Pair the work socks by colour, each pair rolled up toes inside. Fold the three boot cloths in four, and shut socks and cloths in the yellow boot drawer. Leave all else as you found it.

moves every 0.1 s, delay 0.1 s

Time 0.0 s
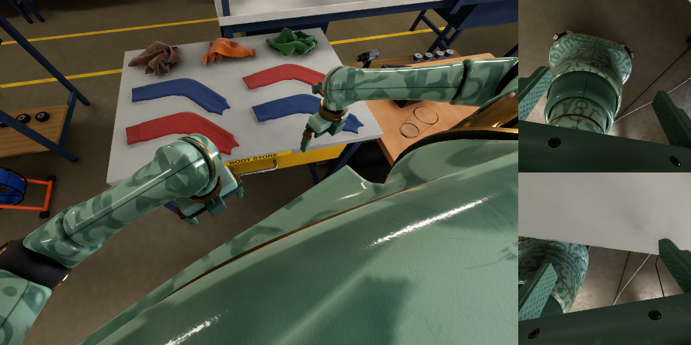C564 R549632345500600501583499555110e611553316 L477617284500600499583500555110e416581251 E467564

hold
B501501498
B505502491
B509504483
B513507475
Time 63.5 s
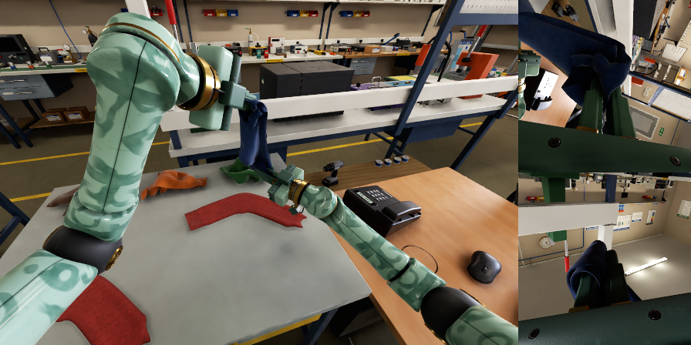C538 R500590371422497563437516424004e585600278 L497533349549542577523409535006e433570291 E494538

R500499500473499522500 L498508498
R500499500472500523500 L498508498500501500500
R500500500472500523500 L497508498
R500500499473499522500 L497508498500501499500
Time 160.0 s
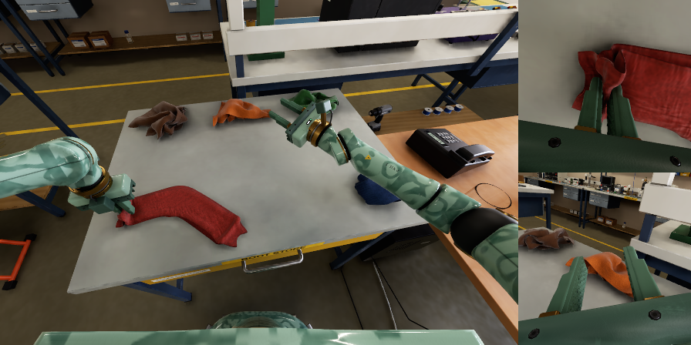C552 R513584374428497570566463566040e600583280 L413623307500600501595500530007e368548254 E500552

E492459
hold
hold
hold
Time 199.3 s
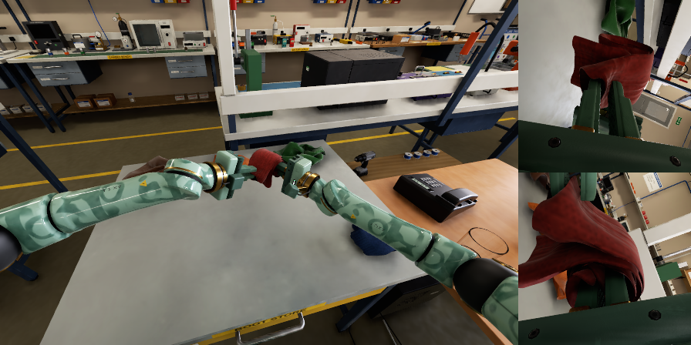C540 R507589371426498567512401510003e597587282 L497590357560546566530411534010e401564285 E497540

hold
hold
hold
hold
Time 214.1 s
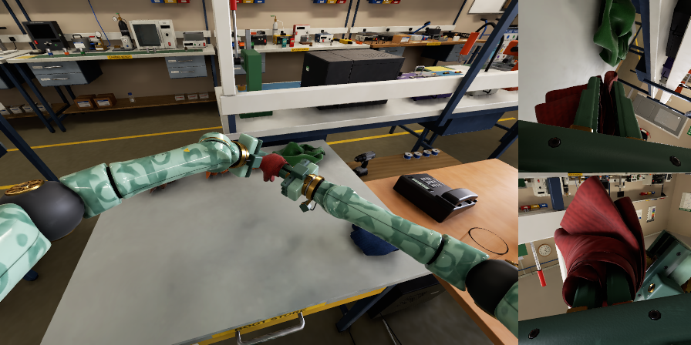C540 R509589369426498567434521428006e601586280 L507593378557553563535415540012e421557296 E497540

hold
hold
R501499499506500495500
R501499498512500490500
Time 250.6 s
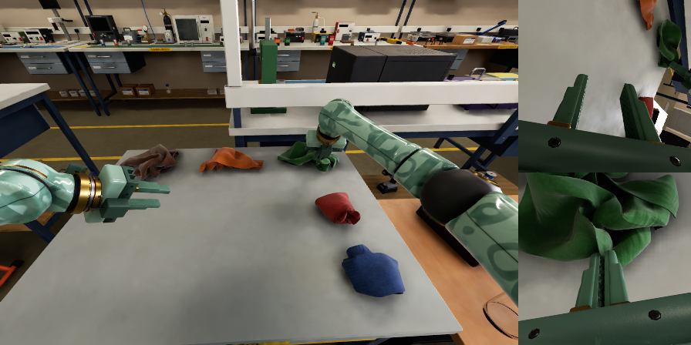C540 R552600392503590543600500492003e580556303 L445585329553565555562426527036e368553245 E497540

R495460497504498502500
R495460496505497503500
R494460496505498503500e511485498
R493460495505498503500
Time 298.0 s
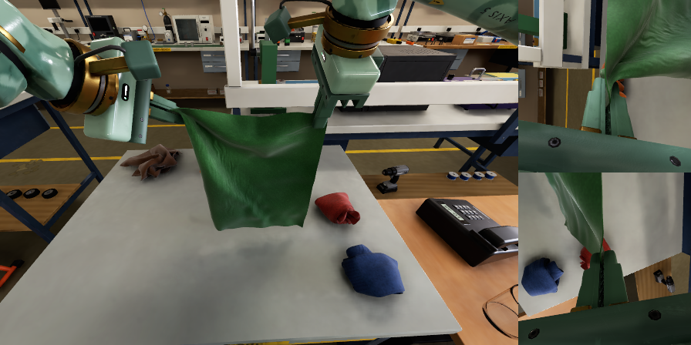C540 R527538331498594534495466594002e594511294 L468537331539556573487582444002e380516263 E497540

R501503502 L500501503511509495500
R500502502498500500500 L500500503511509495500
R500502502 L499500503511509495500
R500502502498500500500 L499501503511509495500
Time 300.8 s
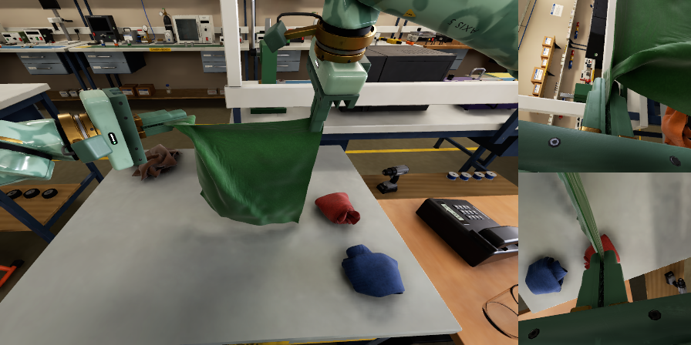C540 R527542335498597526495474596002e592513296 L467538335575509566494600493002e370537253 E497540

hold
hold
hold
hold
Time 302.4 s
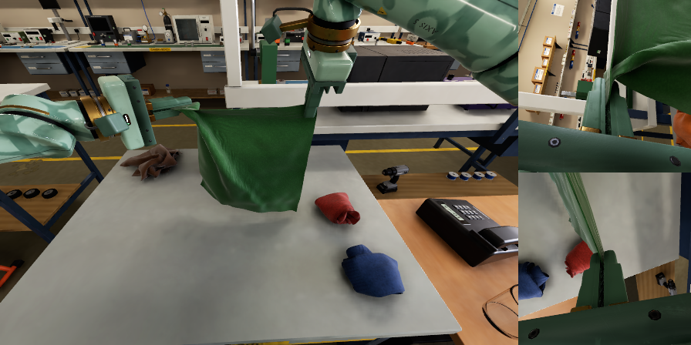C540 R526540348499596529494471595002e586516299 L467537349575509566494600494002e374530260 E497540

R500506511 L498505510
R501513500 L499514499500500500500
R501517492500500500500 L499518492
R501519488498500500500 L500519488
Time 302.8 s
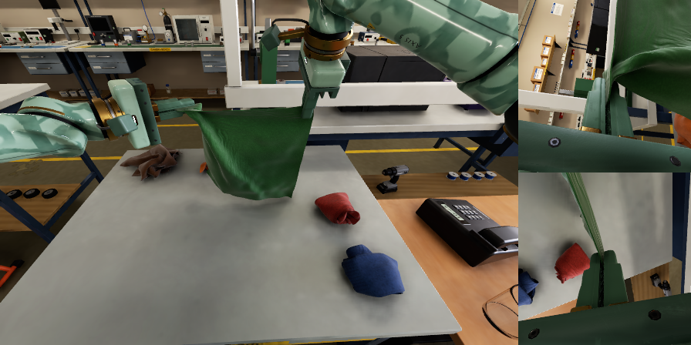C540 R526545351498595532494468595002e586521301 L466541351575509566494600494002e376531262 E497540

R501520486496500500500 L501520486499500501500
R501519485496500500500 L500519485498500502500
R501518483496500499500 L501518483498501503500
R502517482495500499500 L501517482498501503500
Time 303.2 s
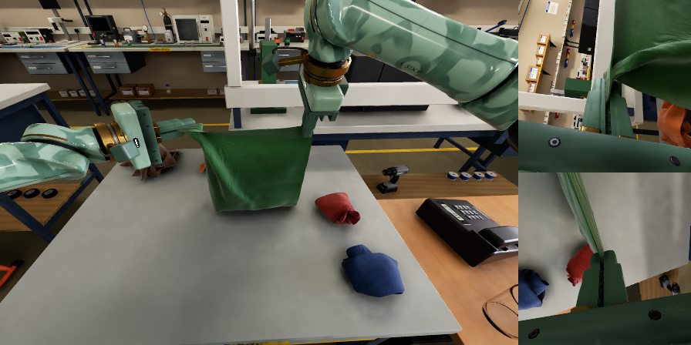C540 R526554345499596527494473596002e589524300 L466550345575512565491599492002e373540259 E497540

R502516482495500500500 L501516482498500503500
R501516482496500500500 L501517482498500502500
R501516482496500500500 L502516482498500502500
R501516481496500499500 L501516481498500503500
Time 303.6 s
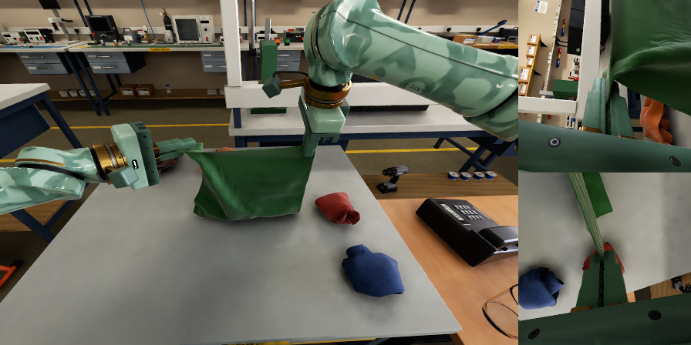C540 R527561337499598521494479598002e592526300 L467557338574517565487599488002e371545255 E497540

R502516482496500499500e506509499 L501516481497501503500
R502516482496500500500 L501516482497501503500
R502516482496500500500 L502517482497500504500
R501516482 L502517482496500505500
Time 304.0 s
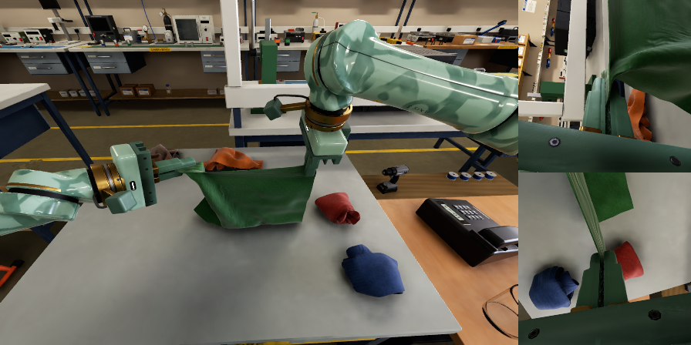C540 R527568329499599516494484599002e595530299 L467565330573524564482597484002e369548251 E497540

R501516482498500500500 L501516482496500505500
R501516482497500500500 L501516482496500505500
R502516482497500500500 L501517482496501505500
R502516482497500500500 L501517482496501505500
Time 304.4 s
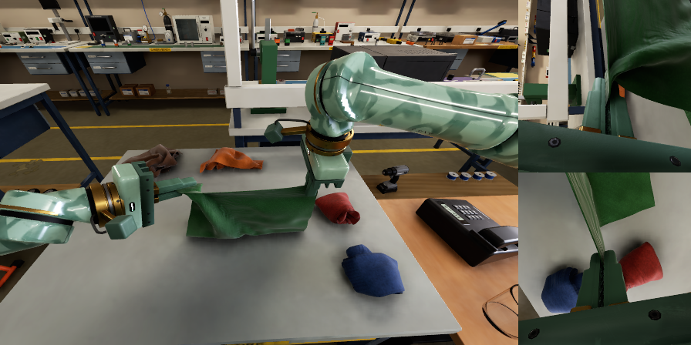C540 R528575323499599513494487599002e597532298 L468571323571532563476595479002e369548249 E497540

R501515481497500499500 L501516482496500505500
R501514482497500499500 L501515482496500504500
R501512486 L501512485496500503500
R501508490498500500500 L501508490497500503500
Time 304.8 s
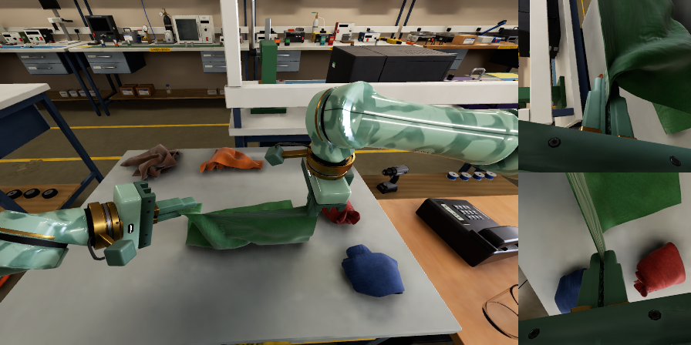C540 R528582315500600510494490599002e599536298 L468578315569540560470592473002e368549246 E497540

R501504495 L501503495
R500501498
hold
hold
hold
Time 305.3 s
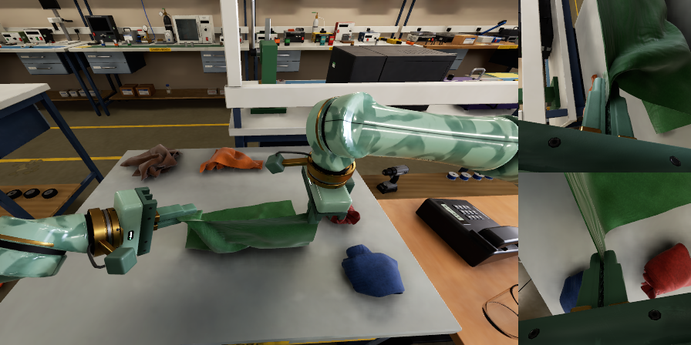C540 R528583313500600508494492599002e599536298 L468579314568542560468591472002e368549246 E497540

E500502
E503516
E508539
L500500499 E511556
E511554
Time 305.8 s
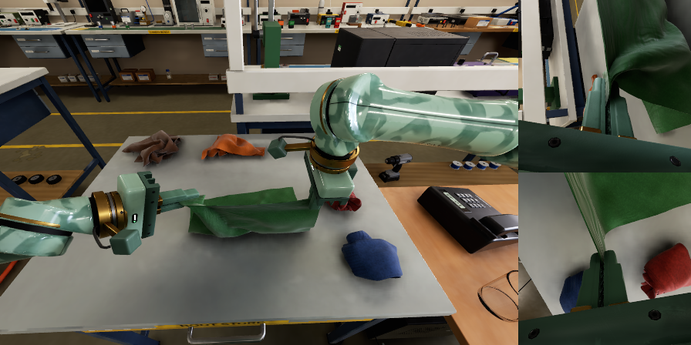C547 R531581314500600508497492600002e601534297 L470577316570542558468591473002e368546251 E499547

hold
hold
hold
hold
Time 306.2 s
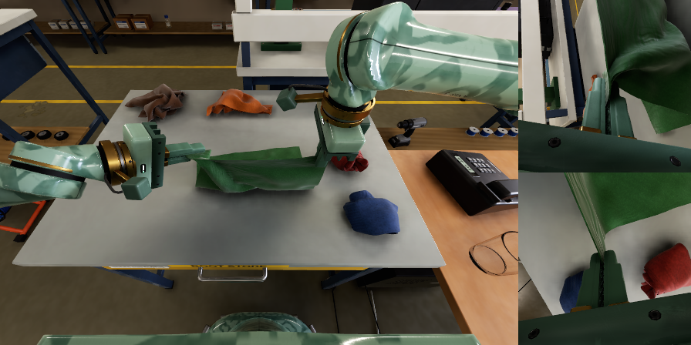C554 R533578315501600508499492600002e603532296 L473575319571542556467591474002e369544256 E500554

hold
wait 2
B497500500
B486500500
B471500500
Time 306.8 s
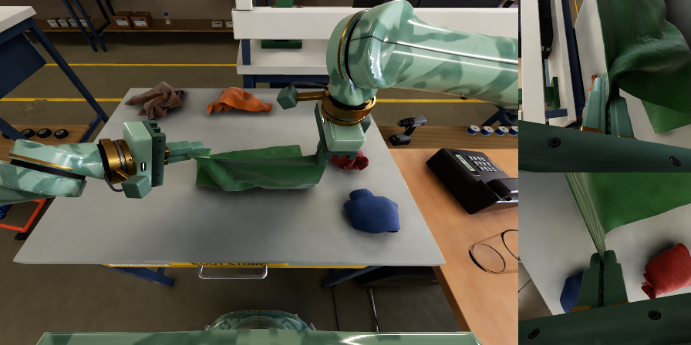C554 R533578315501600508499492600002e603531296 L473575319571542556467591474002e369544256 E500554

B460500501
B455500501
B460500500
B472500500
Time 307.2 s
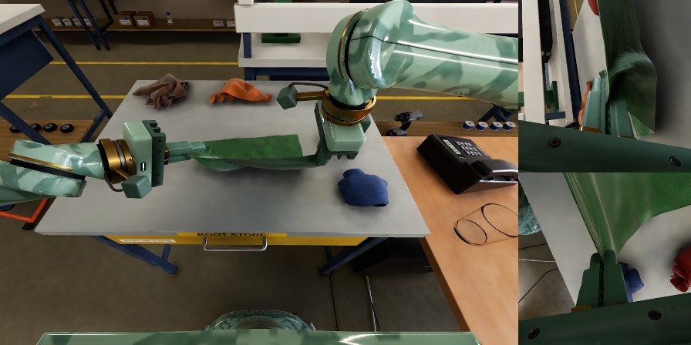C554 R533578316501600509499491600002e603532296 L473574319571542556467591474002e369544257 E500554

B488500500
hold
hold
hold
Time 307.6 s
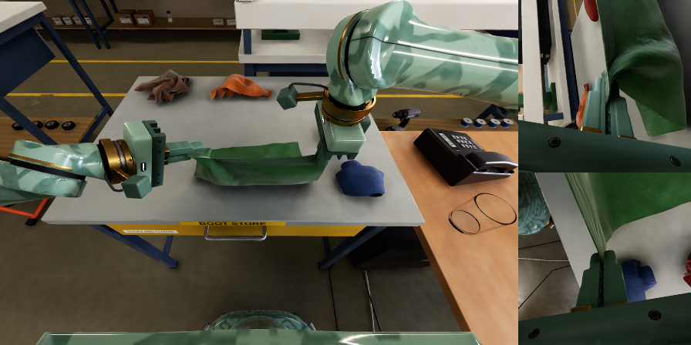C554 R533578315501600508499492600002e603532295 L473575319571542556467591474002e369544256 E500554

hold
hold
hold
hold
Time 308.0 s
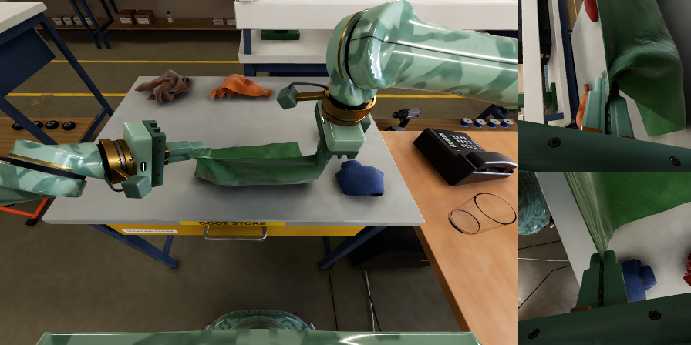C554 R533578315501600508499492600002e603532296 L473575319571542556467591474002e369544256 E500554

hold
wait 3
R500499505497500500500 L500499504
R499499511494500500500 L499499510499500501500
R498500518491500500500 L499499516498500502500
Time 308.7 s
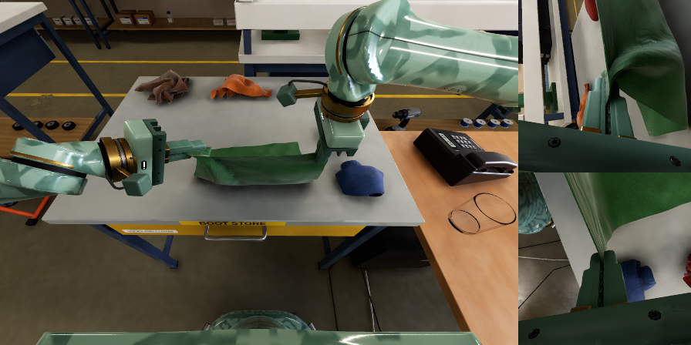C554 R533578317501600505499495600002e602532296 L473574321571542556467591474002e369544257 E500554

R497500522490500500500 L499500520498500502500
R497502524492500501500 L498502522498499503500
R498505524495500500500 L498505521498499503500
R498510522497500500500 L498510520498500503500
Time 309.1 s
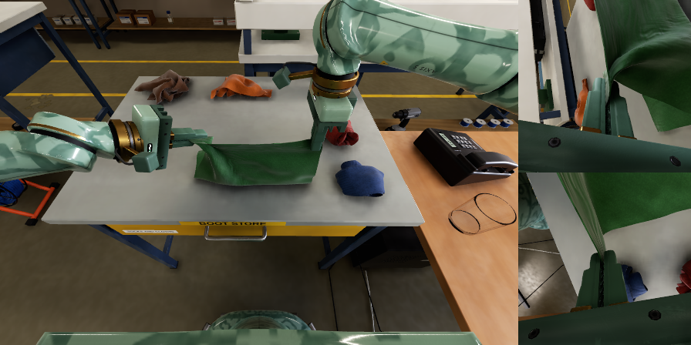C554 R532579327500600492499508600002e597532299 L472575329569546555464589471002e371543262 E500554

R498514521498500500500 L498514520
R499516520498500500500 L498515519499500502500
R498518519498500500500 L497516518498500503500
R498517520499500500500 L498516518
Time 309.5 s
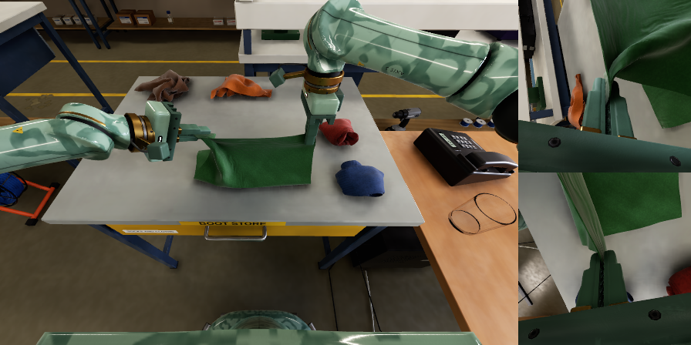C554 R531585336500599487499513599002e591536302 L471581338568550554461587469002e374543267 E500554

R498517520499500500500 L498516518498499502500
R498517520499500500500 L498517517498499503500
R498518519498500500500 L498517517498500503500
R498519518 L498517516498500502500
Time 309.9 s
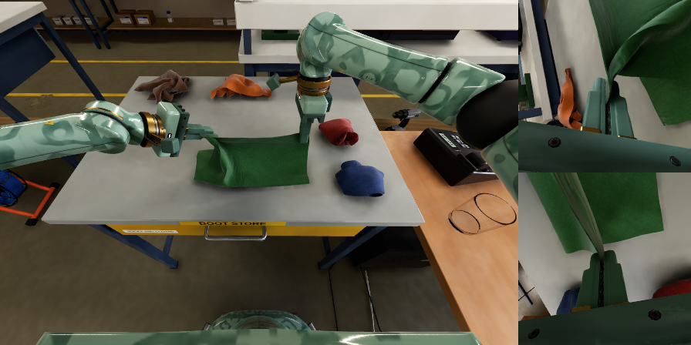C554 R530594346500598483499517598002e581543304 L470590347566554552457584466002e379544274 E500554

R498519517499500500500 L497517515499500502500
R499515513 L498514511499500502500
R499510509500500500500 L499510507
R499505504 L499504503
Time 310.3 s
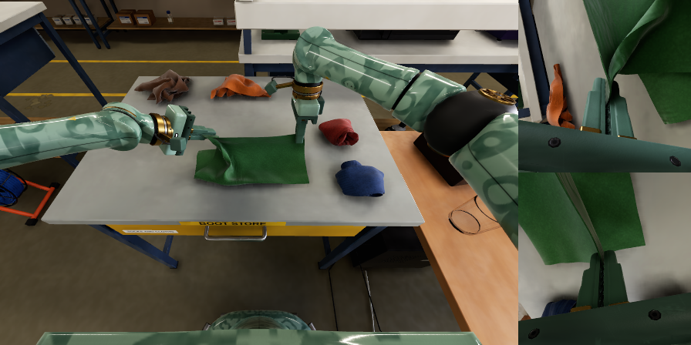C554 R529601352500598481499519598002e574546305 L469596352565557551456582465002e382545278 E500554

L500500500500500501500
L500499499
hold
hold
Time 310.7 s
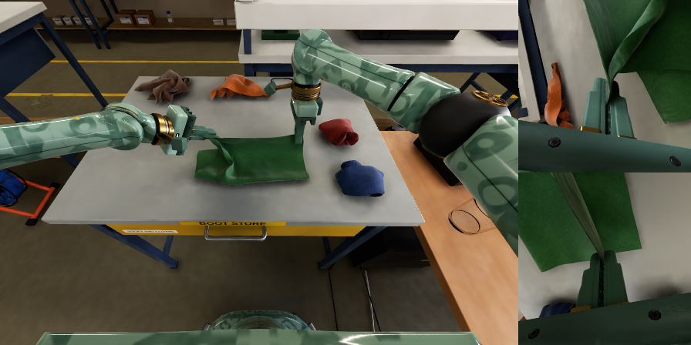C554 R529601352500598481499519598002e574547305 L469597353564557551455582464002e382545278 E500554

R501497499 L500498498498498501500
R501495498 L499496497495495502500
R501493496501499500500 L499495496493493503500
R500492495 L498494495492491504500
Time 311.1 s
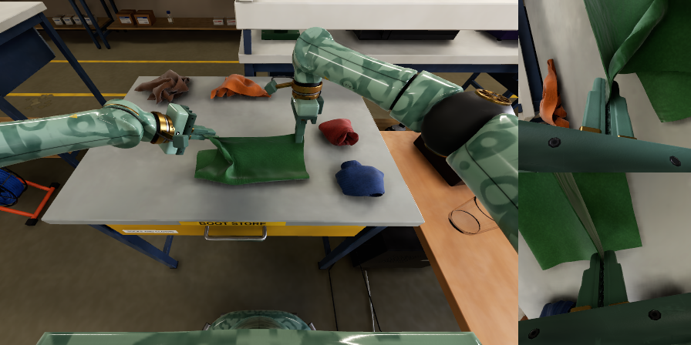C554 R529600352500598481499519598002e574546305 L469596352561561551455579458002e382545278 E500554

R501491495 L498493494491490504500
R501491494501499500500 L498493494490490504500
R501491494 L498494493490491504500
R501492494501499500500 L498494492490491505500
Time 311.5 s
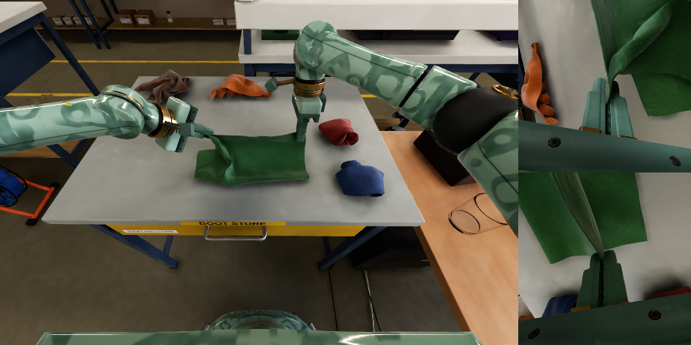C554 R529597349501599484497516599002e577544305 L468593350550571550458570442002e383541280 E500554

R500492494 L498495492490491505500e506485508
R500492494501500500500 L498494492490491504500e507484508
R501492494501499500500 L498494492491491504500
R501492493501499500500 L499494491491490504500
